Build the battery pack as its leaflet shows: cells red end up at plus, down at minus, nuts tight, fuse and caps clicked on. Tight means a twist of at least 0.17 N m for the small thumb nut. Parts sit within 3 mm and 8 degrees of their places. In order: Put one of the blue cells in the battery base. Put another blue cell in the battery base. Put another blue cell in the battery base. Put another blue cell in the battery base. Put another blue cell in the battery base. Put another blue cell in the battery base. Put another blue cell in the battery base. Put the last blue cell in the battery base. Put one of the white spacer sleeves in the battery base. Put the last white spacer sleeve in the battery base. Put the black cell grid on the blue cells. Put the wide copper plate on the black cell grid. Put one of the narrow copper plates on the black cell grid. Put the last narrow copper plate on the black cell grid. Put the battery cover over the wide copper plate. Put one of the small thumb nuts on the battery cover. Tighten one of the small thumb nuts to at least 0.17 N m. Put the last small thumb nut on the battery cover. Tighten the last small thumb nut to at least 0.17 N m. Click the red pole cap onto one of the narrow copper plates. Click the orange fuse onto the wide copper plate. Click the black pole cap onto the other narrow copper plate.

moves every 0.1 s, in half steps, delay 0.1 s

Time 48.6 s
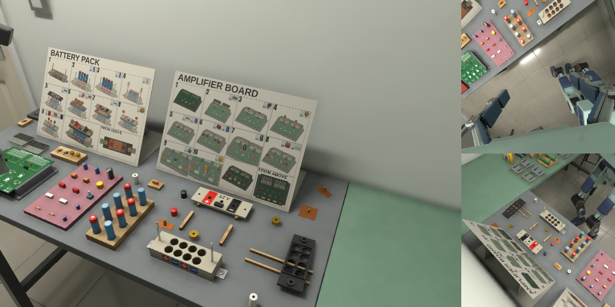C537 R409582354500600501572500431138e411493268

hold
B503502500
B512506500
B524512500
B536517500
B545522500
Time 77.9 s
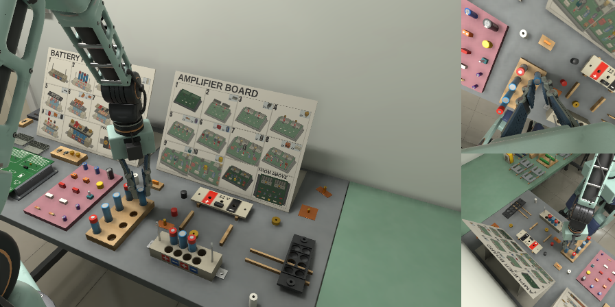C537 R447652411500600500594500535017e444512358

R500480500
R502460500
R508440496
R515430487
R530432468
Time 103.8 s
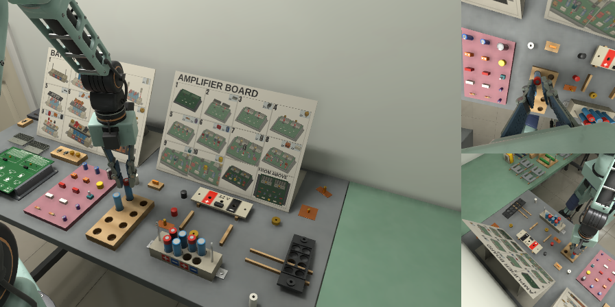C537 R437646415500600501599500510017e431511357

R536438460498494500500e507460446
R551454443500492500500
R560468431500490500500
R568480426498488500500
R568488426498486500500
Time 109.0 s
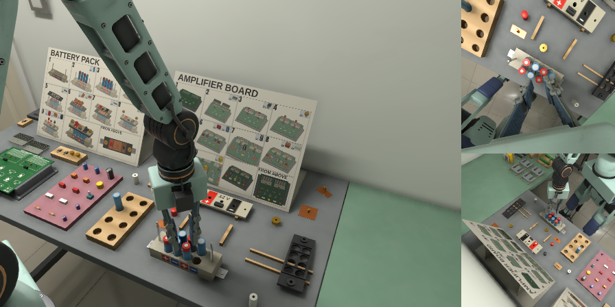C537 R479645368501600502594498535028e451499335

R421486565498506500500
R416492569500506502500
R416496569500508502500
R416498569500508502500
R414502571500508502500
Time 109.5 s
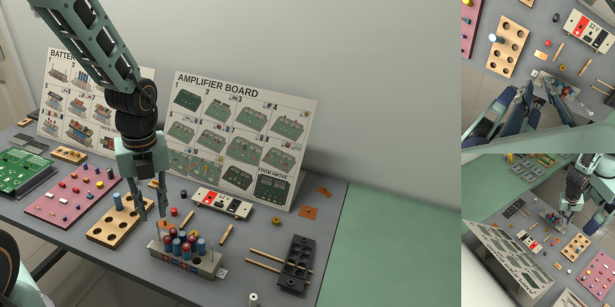C537 R459642385501600500595499530028e439499339

R418504569500506502500
R423504564500506502500
R435506554
R450510539502502500500
R469512524
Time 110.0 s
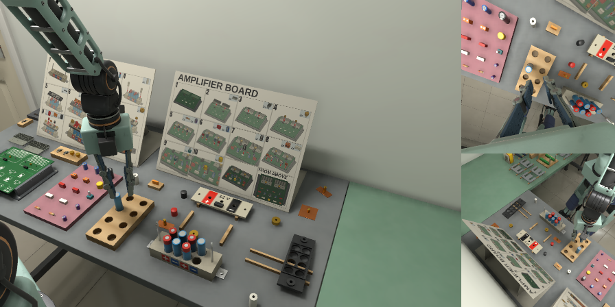C537 R437642402500600499597500524028e429504349

R485512513
R496508504
hold
R500500500
hold
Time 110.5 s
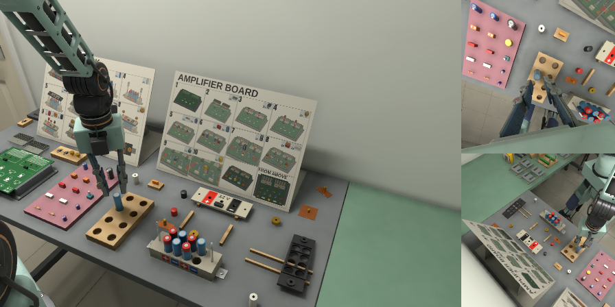C537 R433645406501600500597499524028e427506352

R500504500
R500518500
R500528500e493516520
R500530500
R498522500
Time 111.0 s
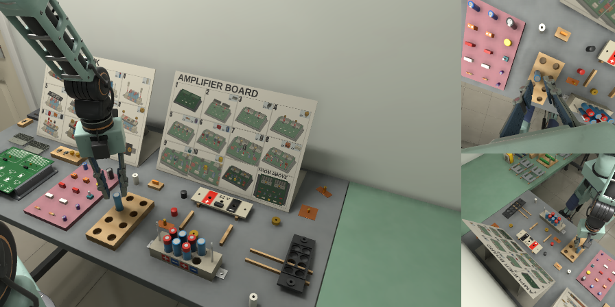C537 R433648406500600500597500524028e427508354

R500512500
hold
hold
R500498500500502500481
hold
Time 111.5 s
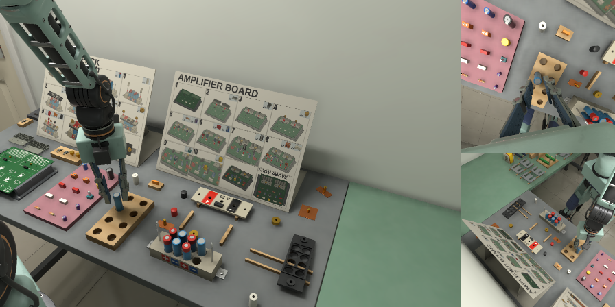C537 R433651406500600500597499524028e427510356

R500500500
hold
hold
hold
R500494500
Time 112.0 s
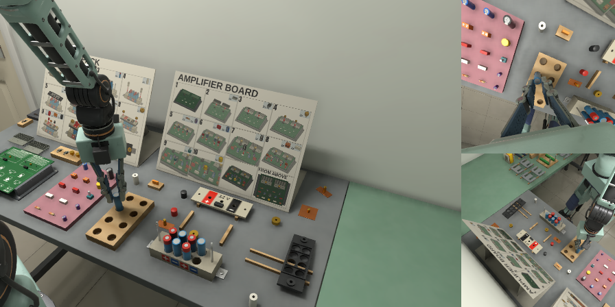C537 R433651406500600500597500523017e426510356

R500478500
R504458500
R510440497
R524430493
R549438483
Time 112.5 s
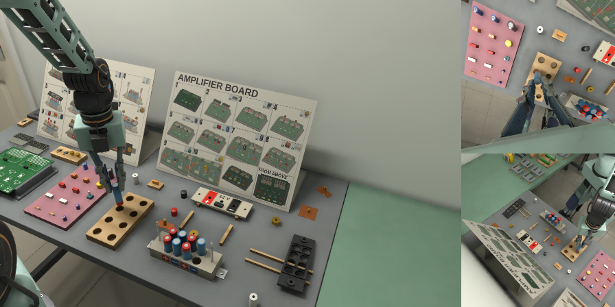C537 R434641405500600501597499523017e427505350

R573450476
R588464467
R592478457
R591488447
R589494441
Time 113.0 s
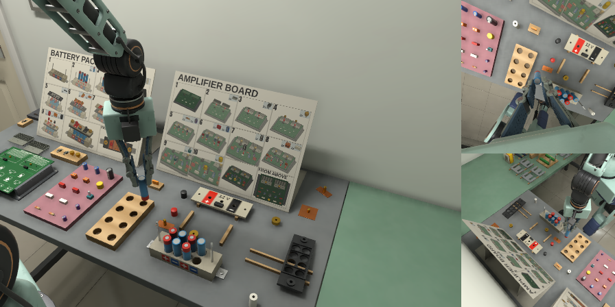C537 R456630397500600501597500523017e435499338

R584498433
R580502427
R574504424
R568506420
R554510427
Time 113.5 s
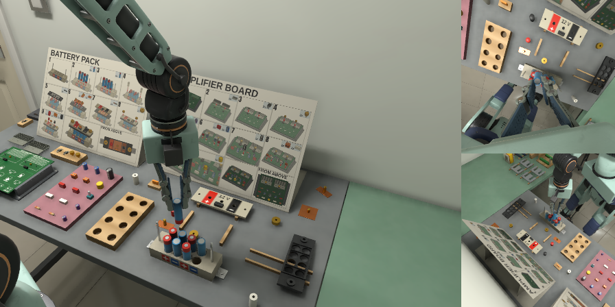C537 R478630377500600501597500523017e443496330

R542514436
R527520452498500500500
R516528471e511508515
R507540488
R502544498
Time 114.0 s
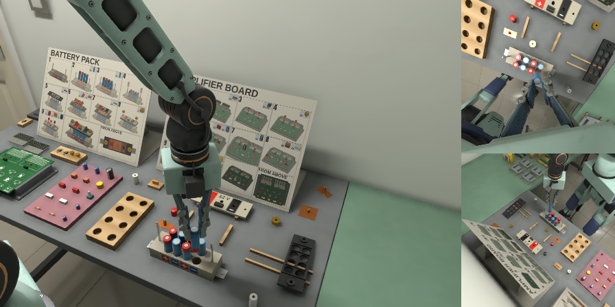C537 R487636364500600500597500523017e447496328

R500534500
R500522500
hold
R498502500
hold
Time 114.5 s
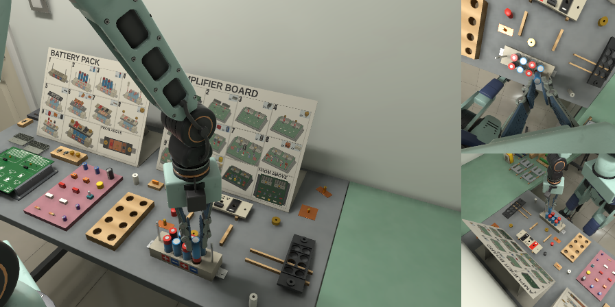C537 R487643364500600500597500523017e451499334

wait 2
R500500502
R500502502
R500508500
R500510500
R500512500
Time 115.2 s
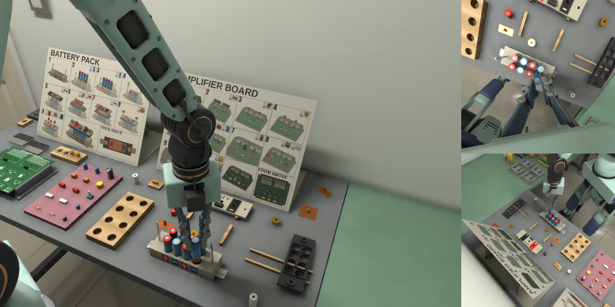C537 R486644364500600500597500523017e452499334

R500512500
R500510500
R500510500
R500510500
R500512500
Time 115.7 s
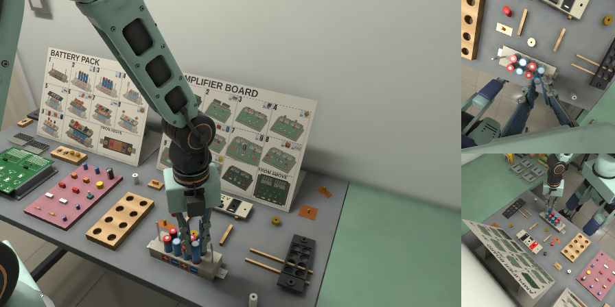C537 R486647364500600500597500523017e453501336

R500512500
R500512500
R500510500
R500510500
hold
